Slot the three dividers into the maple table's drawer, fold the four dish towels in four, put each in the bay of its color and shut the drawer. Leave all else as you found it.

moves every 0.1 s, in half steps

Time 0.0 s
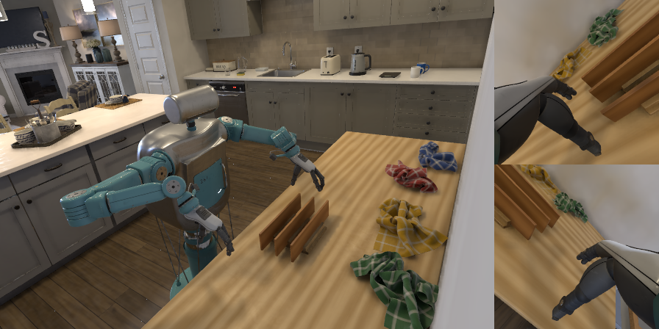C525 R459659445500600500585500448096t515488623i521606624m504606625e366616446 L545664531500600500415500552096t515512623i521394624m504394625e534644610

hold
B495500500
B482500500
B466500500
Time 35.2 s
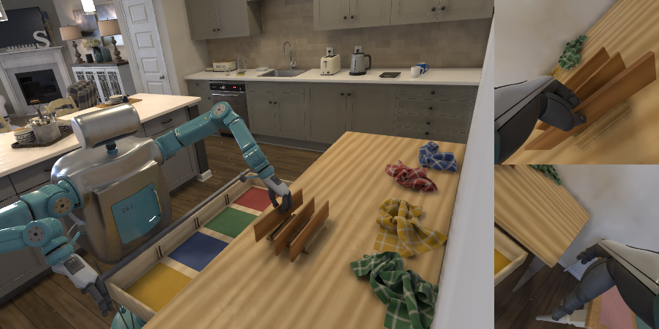C525 R383659400500600500582500442096t515488623i521606624m504606625e290616407 L515667496500600500419500559002t514464624i523448625m504445625e467594574

L492472520500510500500
L486480533500516502500
L484484544500520500500
L482492554500526500500
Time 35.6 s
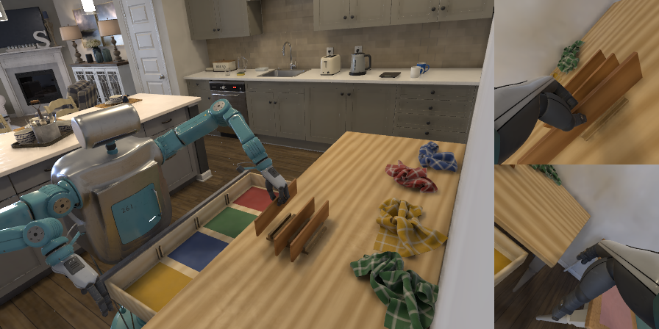C525 R384660400500600500582500442096t515488623i521606624m504606625e290616407 L512662503500600500426500567002t514463624i517446625m504447624e465593583

L479496563500530500500
L476496568500532502500
L474498568502534502500
L476500566502534500500
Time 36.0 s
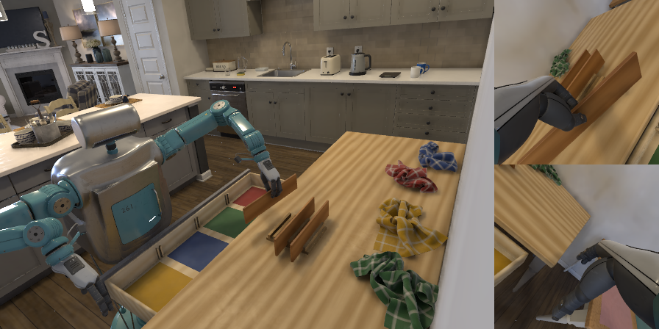C525 R384659400500600500582500442096t515488623i521606624m504606625e290616407 L508661517500600500444500583002t514463624i517446625m504447624e462599600

L475502564500534500500
L475502562500534502500
L475504560500534502500
L476506557500534502500
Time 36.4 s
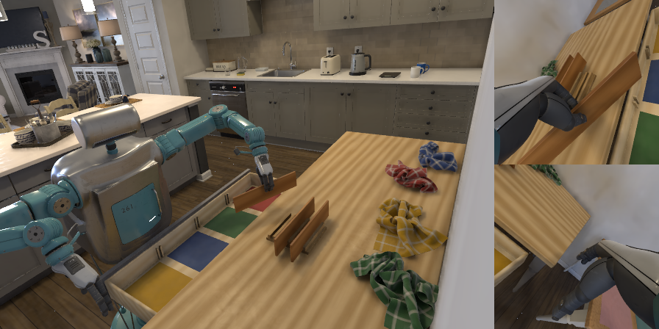C525 R384659400500600500582500442096t515488623i521606624m504606625e290616407 L502662530500600499466501594002t515463624i517446625m504447624e457607614

L476510555502534502500
L476510555502534500500
L476508555500534500500
L476508554500534500500
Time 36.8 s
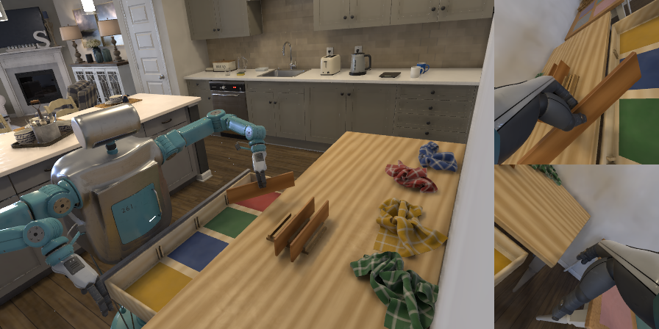C525 R384659400500600500582500442096t515488623i521606624m504606625e290616407 L497664542500600499490501600002t515463624i517446625m504447624e453614622

L476510554502534502500t504474488m501506497
L476510554502534502500
L476510555500534500500
L476510555500534500500
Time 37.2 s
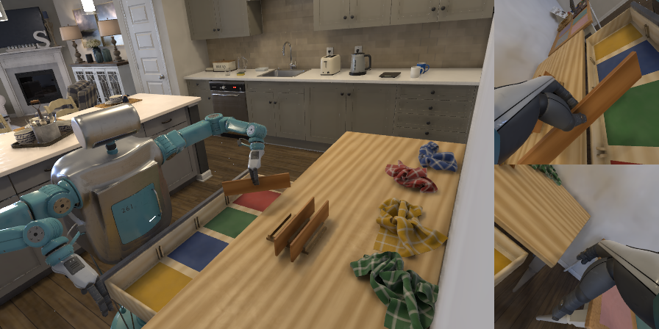C525 R384659400500600500582500442096t515488623i521606624m504606625e290616407 L492666554500600499516501599002t515463624i517446625m504447624e448620627

L476510554502534502500
L476510554502534502500
L476510554502532500500
L477512551502530500500t503474489
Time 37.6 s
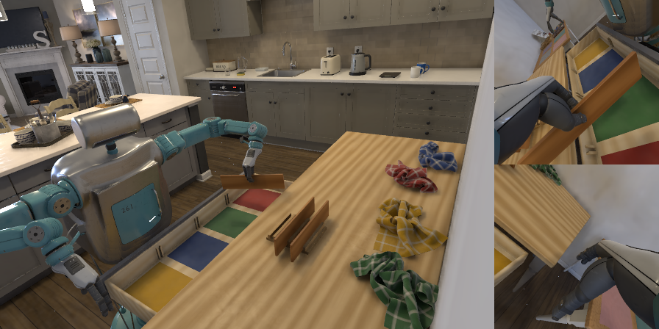C525 R384659400500600500582500442096t515488623i521606624m504606625e290616407 L487668565500600499540500592002t515463624i517446625m504447624e445624630

L480514546502528502500
L483520540500524502500
L486526533500518500500
L489532527502512500500
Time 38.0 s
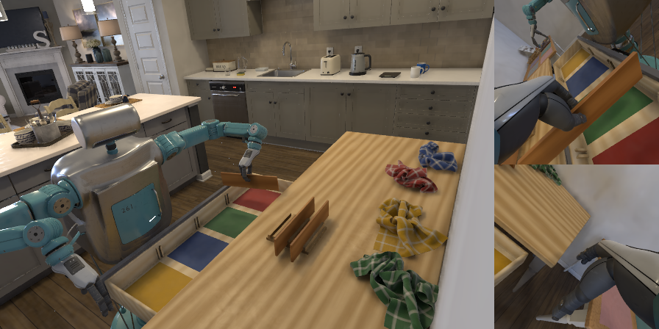C525 R384659400500600500582500442096t515488623i521606624m504606625e290616407 L484671573500600499554501584002t514463624i517446625m504446624e442628632

L492536522
L495538515502502502500
L498536511
L500528508
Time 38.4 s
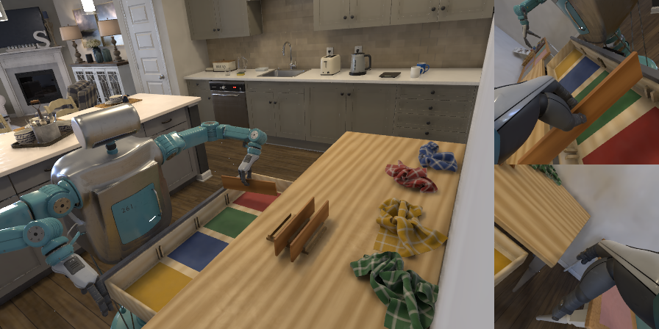C525 R383659400500600500582500442096t515488623i521606624m504606625e290616407 L482680578499600500558500582002t514463624i517446625m504446624e440630633

L499518504500500498500t503474488i502519491
L498508502
hold
Lt503474489i497515493m500509496
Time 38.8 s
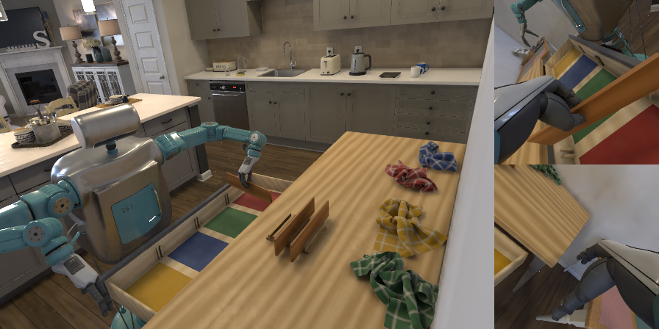C525 R383659400500600500582500442096t515488623i521606624m504606625e290616407 L482683579500600500558500582002t513463624i524448625m505444625e440631633

hold
hold
hold
L500500500498496500500e500494502
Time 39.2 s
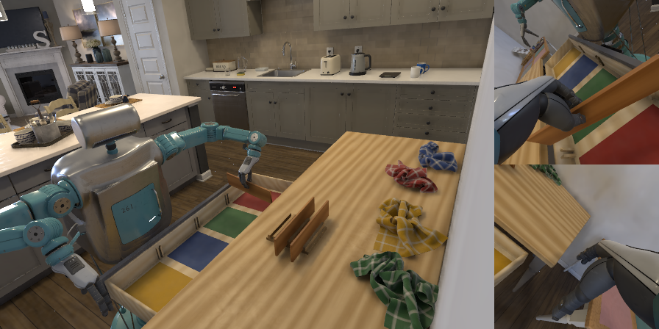C525 R383659400500600500582500442096t515488623i521606624m504606625e290616407 L482683579500600500558500582002t513463624i524448625m504444626e440631633

L500502500496492503500t506474489m501511495e496496503
L500504500496490503500
L502504498494488501500
L500506498494488503500
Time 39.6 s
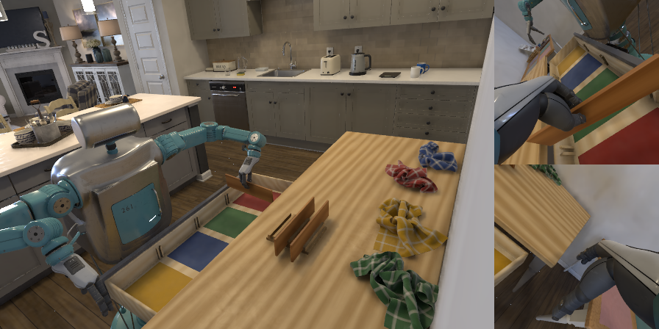C525 R384659400500600500582500442096t515488623i521606624m504606625e290616407 L482683578499600497552503586002t513463624i524448625m505444626e438631634

L500506500494488503500
L500506500494486503500
L500504500496488501500t507474489i496515493
L500504500496490501500
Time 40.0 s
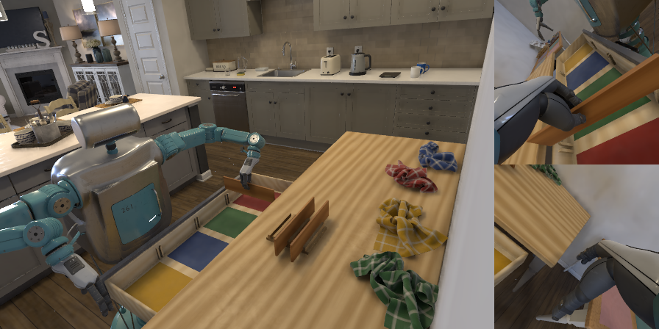C525 R383659400500600500582500442096t515488623i521606624m504606625e290616407 L482685578497600493543507590002t513463624i523447625m505444626e436633635

L500502500496492501500
L500502500498494502500
Li500518492m500508496
hold
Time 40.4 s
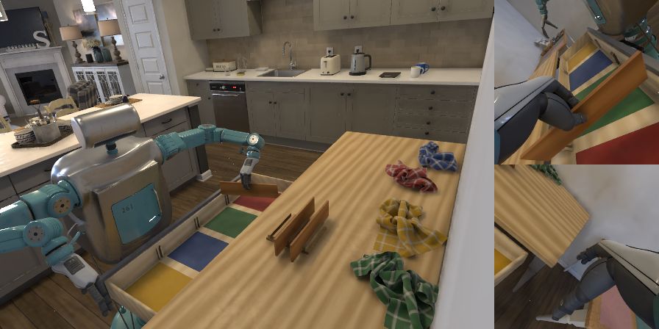C525 R383659400500600500582500442096t515488623i521606624m504606625e290616407 L482685578496600492539509592002t515463624i519446625m505446625e435634636

hold
hold
hold
hold
hold
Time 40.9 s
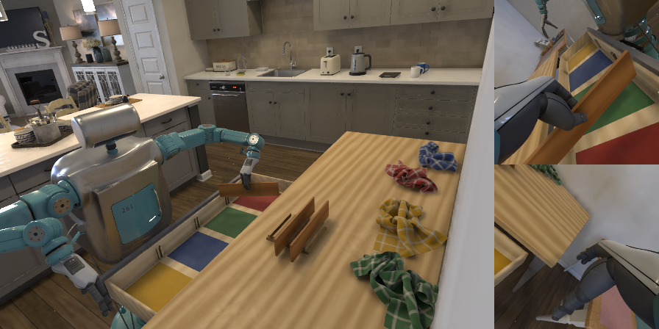C525 R383659400500600500582500442096t515488623i521606624m504606625e290616407 L482685578496600492539509591001t516463624i517446625m505447625e435634636

hold
Lt503474489i502520491m500506497
hold
hold
Lt501474488i497517492m500507496
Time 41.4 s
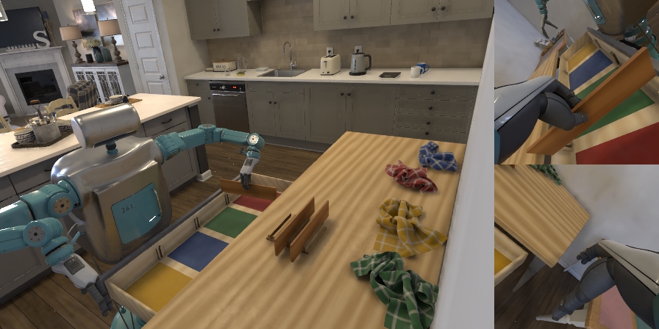C525 R383659400500600500582500442096t515488623i521606624m504606625e290616407 L482685578496600492539509591002t517464624i524447625m504446625e435634636

hold
hold
hold
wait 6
Lm501509495
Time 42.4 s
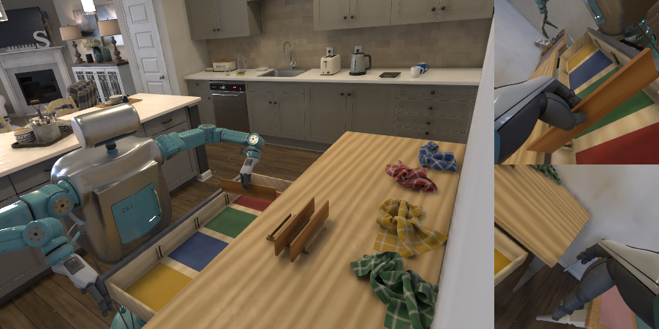C525 R383659400500600500582500442096t515488623i521606624m504606625e290616407 L482685578496600492539509591002t517463624i524447625m504445625e435634636

hold
hold
hold
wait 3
Lt501476490i495515493
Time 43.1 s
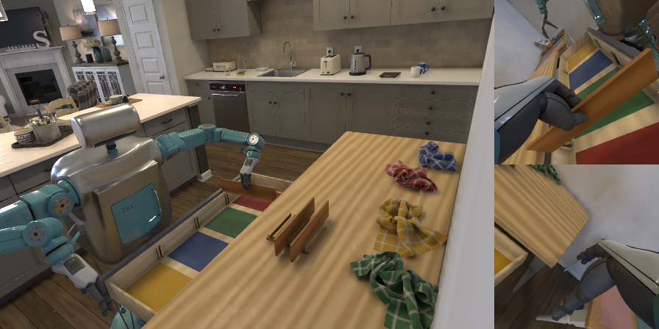C525 R383659400500600500582500442096t515488623i521606624m504606625e290616407 L482685578496600492539509591002t517463624i524447625m504445625e435634636

L500500500500502498500t500479492i496513494m500508496
L500500500498506498500t500482493i498512495m500507497
L500500498498510500500t501483494i501512495m500505498
L502498498500510500500t500484495
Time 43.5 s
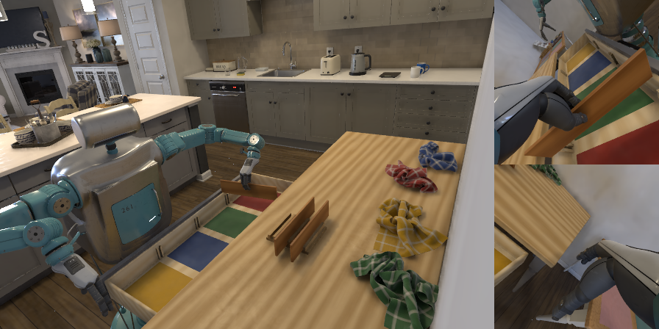C525 R383659400500600500582500442096t515488623i521606624m504606625e290616407 L482685578497600491543510590003t516464624i522446626m504446625e436633635

L502498498500510498500t500485495i498511496
L502498500500510498500t500485495i498509497m501505498
L502500500500510500500m501504498
L502500500500508500500t500486495i499509496
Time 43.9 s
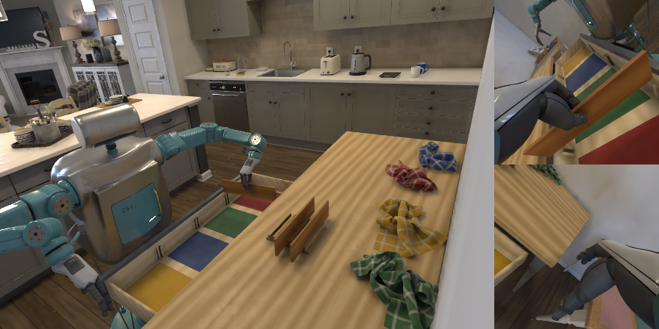C525 R383659400500600500582500442096t515488623i521606624m504606625e290616407 L482685578497600491550509586003t516464624i521446626m505445625e438632634

L500498498
L500498500500502500500
hold
L500500500
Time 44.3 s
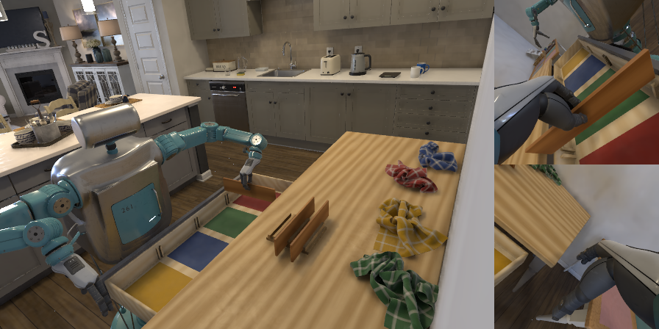C525 R383659400500600500582500442096t515488623i521606624m504606625e290616407 L483685577497600491552509585003t516464624i521446625m505445625e439631634

hold
hold
hold
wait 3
Li499508497
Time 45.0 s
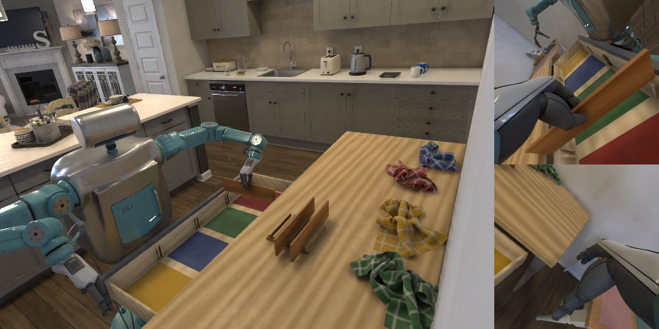C525 R383659400500600500582500442096t515488623i521606624m504606625e290616407 L482685577497600491552509585003t516464624i521446625m505445625e439631634

hold
hold
hold
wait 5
L500500500500502500500
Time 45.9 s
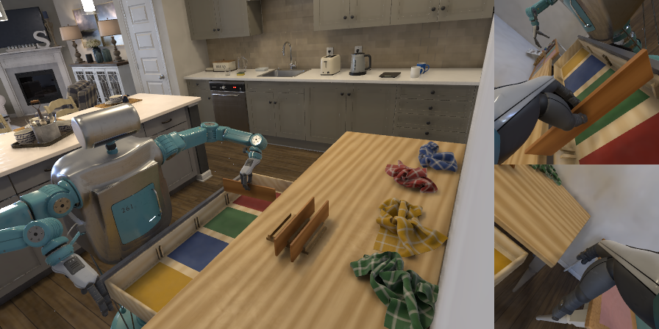C525 R383659400500600500582500442096t515488623i521606624m504606625e290616407 L482685577497600491552509585003t516464624i521446626m505445625e439631634

L498502500502504500500
L498502500502506500500
L498504500502506498500
L500504500502504498500
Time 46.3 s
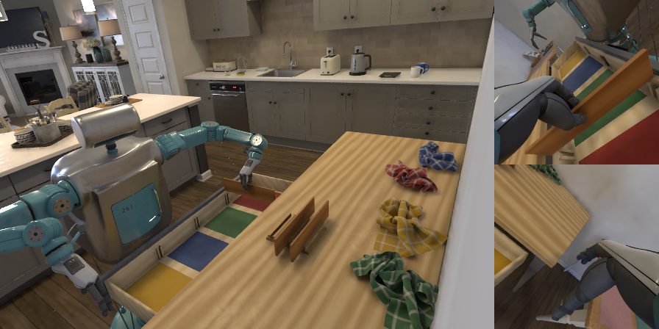C525 R384659400500600500582500442096t515488623i521606624m504606625e290616407 L482686578497600492555508583003t516464624i521446626m505445625e440630633

L500506500502502500500
L500510498
L500512500
L500510500
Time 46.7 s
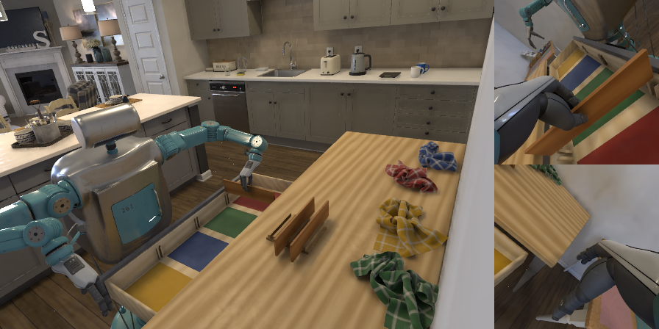C525 R384659400500600500582500442096t515488623i521606624m504606625e290616407 L482688578497600493556507583003t516464624i521446626m505445625e440630633

L500510500
L500510500
L500512500
L500510500
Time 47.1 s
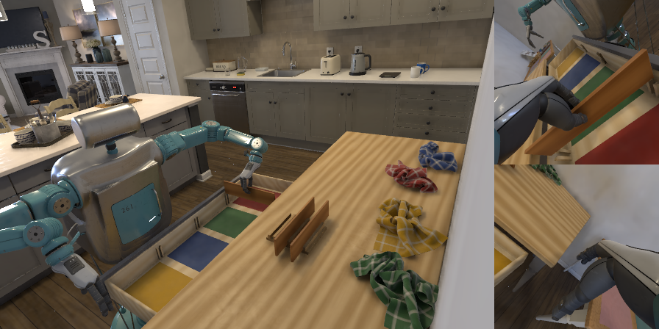C525 R383659400500600500582500442096t515488623i521606624m504606625e290616407 L482690577497600493555507583003t516464624i521446626m505445625e441630632

L500506500
hold
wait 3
L500500500
L500502500
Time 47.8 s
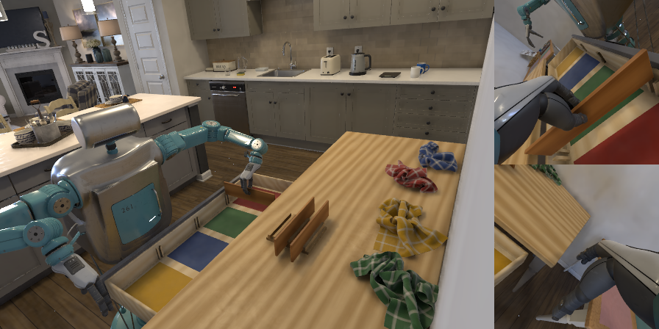C525 R383659400500600500582500442096t515488623i521606624m504606625e290616407 L482691577497600493555507583003t516464624i521446626m505445625e441629632

L500506500
L500508500
L500510500
L500510500
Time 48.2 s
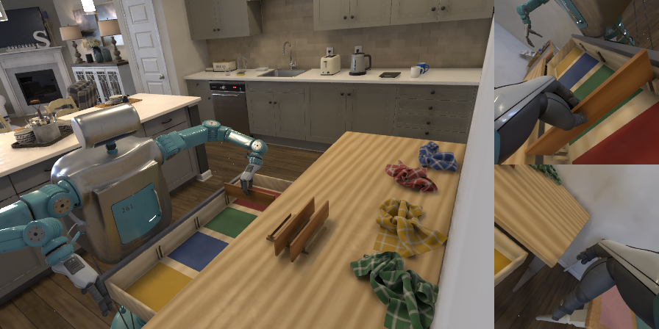C525 R383659400500600500582500442096t515488623i521606624m504606625e290616407 L482693578497600493556507583003t516464624i521446626m505445625e441629632

L500510500
L500512500
L500512500
L500510500
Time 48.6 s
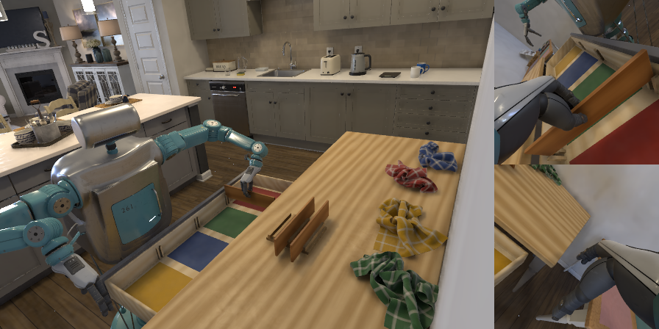C525 R383659400500600500582500442096t515488623i521606624m504606625e290616407 L482695578497600493555507583003t516464624i521446626m505445625e442629632

L500510500
L500510500
L500512500
L500512500
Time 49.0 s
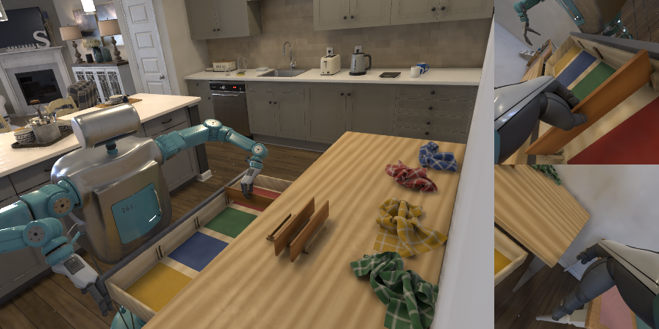C525 R383659400500600500582500442096t515488623i521606624m504606625e290616407 L482698578497600493555507583003t516464624i521446626m505445625e443628631

L500512500
L500510500
L500510500
L500510500
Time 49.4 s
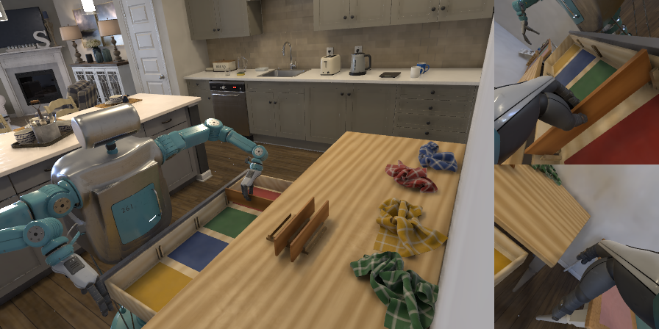C525 R383659400500600500582500442096t515488623i521606624m504606625e290616407 L482701578497600493555507583003t516464624i521446626m505445625e444627630

L500510500502500500500
L500510500
L500512500
L500512500
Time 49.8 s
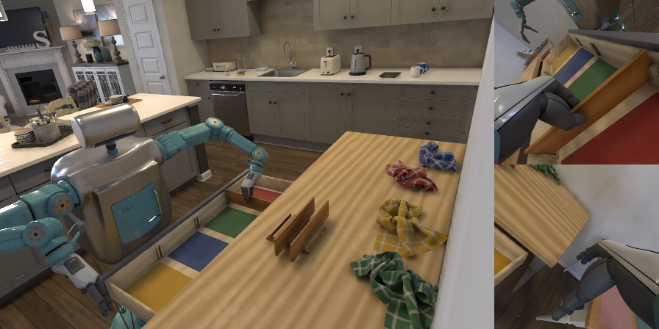C525 R383659400500600500582500442096t515488623i521606624m504606625e290616407 L482703578497600494555507583003t516464624i521446626m505445625e445626629

L500512500
L500510500
L500510500
L500510500
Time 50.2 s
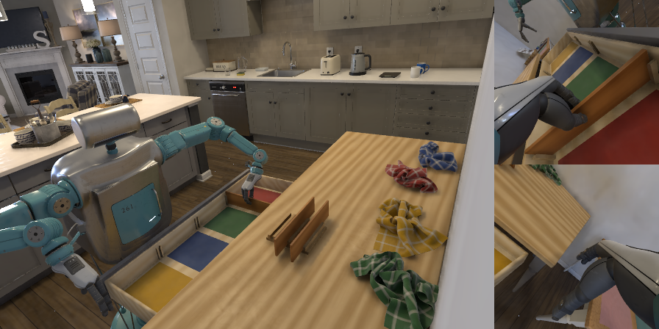C525 R383659400500600500582500442096t515488623i521606624m504606625e290616407 L482706578497600494555507583003t516464624i521446626m505445625e447625628

L500512500
L500512500
L500510500
L500510500
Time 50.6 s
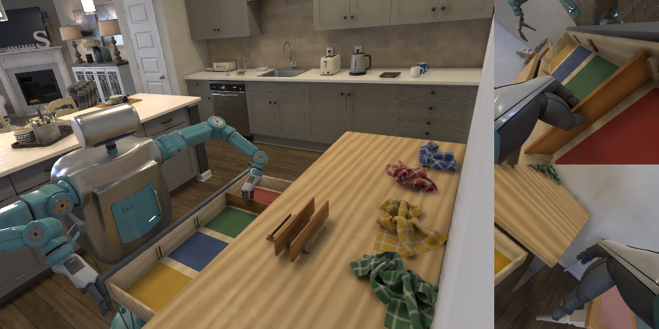C525 R383659400500600500582500442096t515488623i521606624m504606625e290616407 L482707578497600494555507583003t516464624i521446626m505445625e448624627

L500498500
hold
Lt499487495m500505497
hold
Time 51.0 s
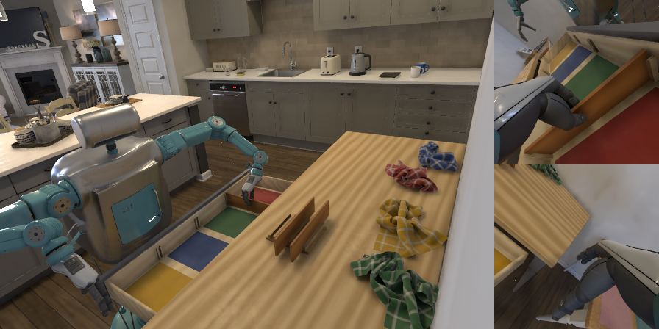C525 R384659400500600500582500442096t515488623i521606624m504606625e290616407 L482707578497600494555507583003t515464624i521446626m505445625e448624627

L500500500
hold
Lt500493498i500504499m500503499
Lt500500501i500501500m500501500
Lt500501500i500499500m500499500
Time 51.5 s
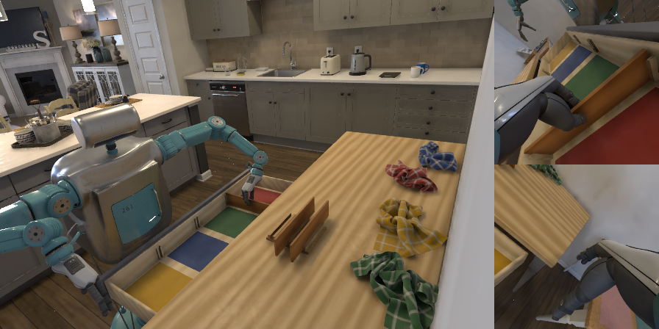C525 R383659400500600500582500442096t515488623i521606624m504606625e290616407 L482707578497600494555507583005t515465624i521446626m505445625e448624627

Lt500501500i500498500m500498500
Lt500501499i500497499m500497499
Lt500502500i500497500m500497500
Lt500508500i500490500m500491500
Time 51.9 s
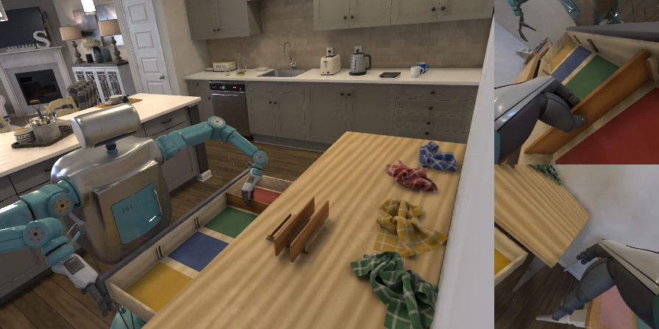C525 R383659400500600500582500442096t515488623i521606624m504606625e290616407 L482707578497600494555507583008t515466624i521443625m505443625e448624627

Lt500511500i500488500m500489501
Lt500508500
Lt500503500
hold
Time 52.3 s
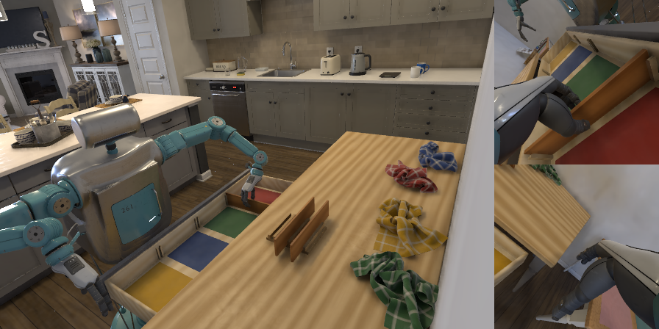C525 R383659400500600500582500442096t515488623i521606624m504606625e290616407 L482707578497600494555507583030t515476624i521431625m505431626e448624627

hold
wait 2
L500490500
L500476500
L500456500
